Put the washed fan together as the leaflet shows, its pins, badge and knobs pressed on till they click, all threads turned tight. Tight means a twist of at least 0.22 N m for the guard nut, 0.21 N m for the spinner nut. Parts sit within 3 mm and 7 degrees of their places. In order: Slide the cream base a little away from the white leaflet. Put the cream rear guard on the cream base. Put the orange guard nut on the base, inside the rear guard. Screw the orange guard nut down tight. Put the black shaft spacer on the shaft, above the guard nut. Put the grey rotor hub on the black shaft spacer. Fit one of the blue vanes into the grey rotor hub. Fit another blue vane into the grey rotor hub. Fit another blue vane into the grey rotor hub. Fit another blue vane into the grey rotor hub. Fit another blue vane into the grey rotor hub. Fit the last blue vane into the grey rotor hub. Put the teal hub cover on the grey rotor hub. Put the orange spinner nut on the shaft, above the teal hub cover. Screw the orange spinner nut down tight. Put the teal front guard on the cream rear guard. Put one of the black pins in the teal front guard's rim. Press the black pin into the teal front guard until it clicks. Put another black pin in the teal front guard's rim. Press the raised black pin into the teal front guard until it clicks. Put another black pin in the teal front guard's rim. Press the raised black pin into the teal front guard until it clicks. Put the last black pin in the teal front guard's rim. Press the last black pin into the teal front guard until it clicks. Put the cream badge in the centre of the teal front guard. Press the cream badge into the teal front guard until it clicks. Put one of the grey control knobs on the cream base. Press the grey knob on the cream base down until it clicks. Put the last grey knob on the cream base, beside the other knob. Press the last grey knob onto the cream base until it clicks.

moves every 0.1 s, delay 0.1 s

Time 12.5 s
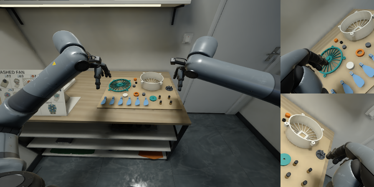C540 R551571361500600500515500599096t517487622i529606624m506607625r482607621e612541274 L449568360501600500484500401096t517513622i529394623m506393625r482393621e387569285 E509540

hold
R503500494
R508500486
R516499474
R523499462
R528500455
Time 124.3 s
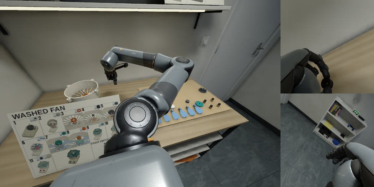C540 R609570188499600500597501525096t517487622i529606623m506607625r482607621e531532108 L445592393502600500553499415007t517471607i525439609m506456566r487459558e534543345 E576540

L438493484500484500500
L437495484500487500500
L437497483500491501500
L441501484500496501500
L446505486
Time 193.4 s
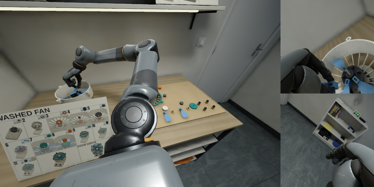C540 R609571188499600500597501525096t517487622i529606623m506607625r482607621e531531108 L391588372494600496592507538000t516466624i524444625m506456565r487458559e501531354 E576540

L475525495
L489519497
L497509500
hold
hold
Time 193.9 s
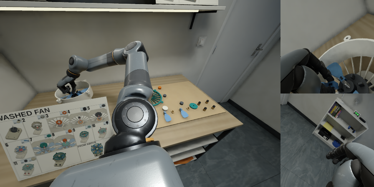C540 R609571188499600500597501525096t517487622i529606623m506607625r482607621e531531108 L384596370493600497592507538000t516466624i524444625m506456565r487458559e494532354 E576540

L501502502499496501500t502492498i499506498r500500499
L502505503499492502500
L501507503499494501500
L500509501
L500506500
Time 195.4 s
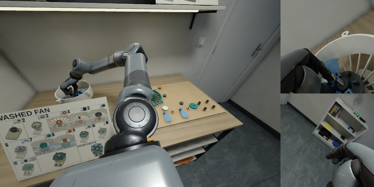C540 R609571188499600500597501525096t517487622i529606623m506607625r482607621e531531108 L384601371492600496590509542000t516466624i524443625m506456565r487458558e493534355 E576540

hold
L500502500t502494499r500500501
Lt502495499i499505499m500500501
Lm500500502r500501502
Lt502496499
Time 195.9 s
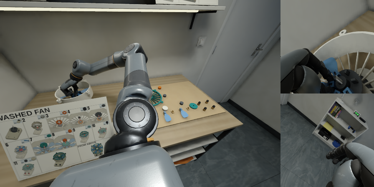C540 R609571188499600500597501525096t517487622i529606623m506607625r482607621e531531109 L384602371492600496591509540000t515466624i524443626m506456566r487458559e493534355 E576540

Lt501498500i500502499m500500501
Lt500501500i500500499m500500498r500499499
Li500499500m500500498
Lt500502500i500498500
Lt500503500i500497500
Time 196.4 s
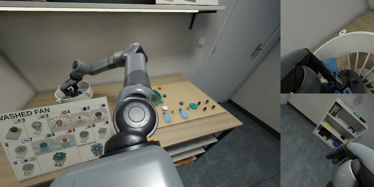C540 R609571188499600500597501525096t517487622i529606623m506607625r482607621e531531109 L384602371492600496591508540001t515467624i524442625m506456565r487457559e493534355 E576540

Lt501505500i501496500
Lt501505500
Lt501505500
Li500498500
Lt501504500
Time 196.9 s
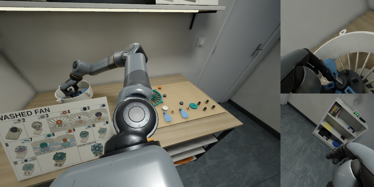C540 R609571188499600500597501525096t517487622i529606623m506607625r482607621e531531109 L384602371493600496591508540007t515471623i525439625m506456565r487457558e493534355 E576540

L499495500
L499487498t501505500i500496500m500500501r500501501
L505478497t502505501i501495500m500500505r500502504
L514471496t501500501m500500506r500502506
L532471496t500497500i500499500m500500506r500501505e534492496
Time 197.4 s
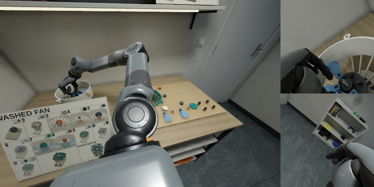C540 R609571188499600500597501525096t517487622i529606623m506607625r482607621e531531108 L387594370492600496591509540015t517476624i525434625m506456569r487459562e498533354 E576540

L550477496i500501500m500500505r500500504e549492492
L561485497500499500500e557497488
L566492497499498500500i500501500e559500483
L567498497499497499500m500500501r500500501e556502478
L567502497499497499500e554504473
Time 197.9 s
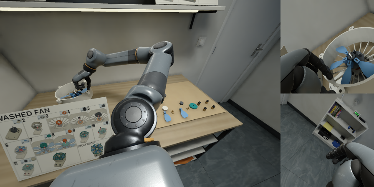C540 R609571188499600500597501525096t517487622i529606623m506607625r482607621e531531108 L418587368492600497591509542011t516473624i525435625m506456574r487459566e527532347 E576540

L567505497499497499500e551507469
L567507497499497499500e548507465
L566509497e542508463
L566509497499497499500e538507460
L566511497e533508459
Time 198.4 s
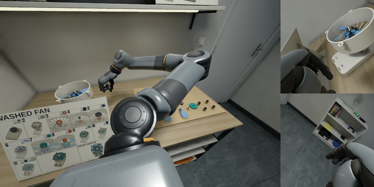C540 R609571188499600500597501525096t517487622i529606623m506607625r482607621e531531108 L454590367493600497589508545010t516473623i525435625m506456575r487459567e552536328 E576540

L566512498499497499500e529509459
L566512498499497500500e523507460
L565513498499497500500e519506461
L566514498500498499500e514504464
L566514498499498499500e511504468
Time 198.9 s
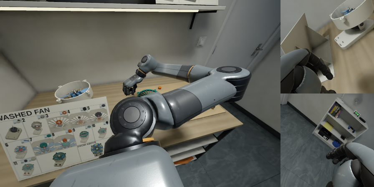C540 R609571188499600500597501525096t517487622i529606623m506607625r482607621e531531109 L489597366493600497587508549010t516473623i525435625m506456575r487459567e564540306 E576540

L566514498499497499500e508504473
L565515498e506506477
L565516498499497499500e504506483
L565516498e502504489
L565516498500498500500e502505491
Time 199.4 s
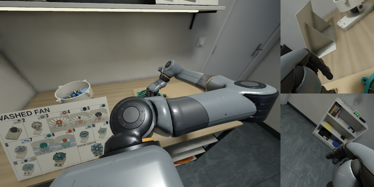C540 R609571188499600500597501525096t517487622i529606623m506607625r482607621e531531109 L524604365494600496585508553010t516473623i525435625m506456575r487459567e568543294 E576540

L565516498500498500500e501506496
L565518498e500505503
L564519498
L562518498500499499500
L557518497e498510515
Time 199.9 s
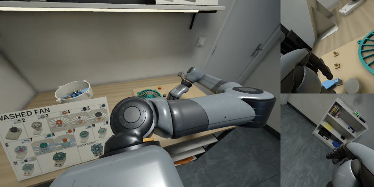C540 R609571188499600500597501525096t517487622i529606623m506607625r482607621e531531109 L559614364493600496583508555010t516473623i525435625m506456575r487459567e568548295 E576540

L545516497
L532513498
L518509498
hold
hold
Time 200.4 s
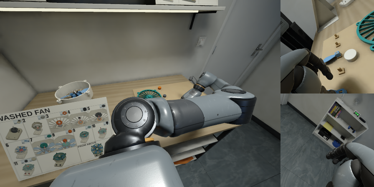C540 R609571188499600500597501525096t517487622i529606623m506607625r482607621e531531108 L574620362494600496583508555010t516473623i525435625m506456575r487459567e567552299 E576540

hold
L500507501
L500513501
L500518501
L500519500
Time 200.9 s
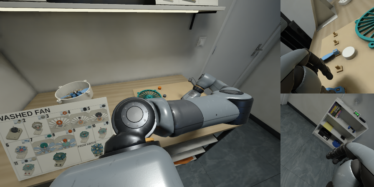C540 R609571188499600500597501525096t517487622i529606623m506607625r482607621e531531108 L574625363494600496583507555010t516473623i525435625m506456575r487459567e567554301 E576540

L500516500
L500512500e499504503
L500506500e500499503
Le500499500
hold
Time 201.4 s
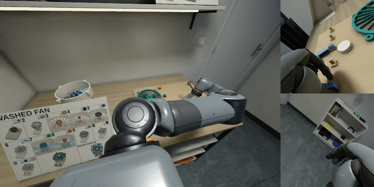C540 R609571188499600500597501525096t517487622i529606623m506607625r482607621e531531108 L574629363494600496583507555010t516473623i525435625m506456575r487459567e566556302 E576540

Lt501497500i500503500
Lt501495500i500505500
Li499505500
Lt500496500i500506500
Lt500501500i500506500
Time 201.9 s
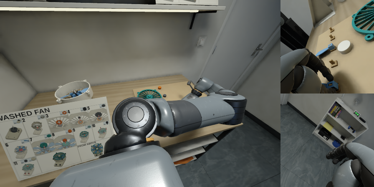C540 R609571188499600500597501525096t517487622i529606623m506607625r482607621e531531108 L574629363494600496583507555004t517469624i525441625m506456575r487459567e566556302 E576540

Li500506500
Li500506500
Lt500495499i500504498
Lt501493499i500505497m500500497r500500497
Lt501494499i500503498
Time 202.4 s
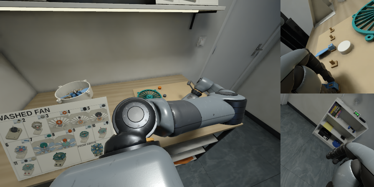C540 R609571188499600500597501525096t517487622i529606623m506607625r482607621e531531109 L574629363494600496583507555002t517469624i524445625m506456574r487459566e566556302 E576540

Lt501496499m500500497r500500497
Lt500497499m500500497r500500497
hold
L500499500
L500492500
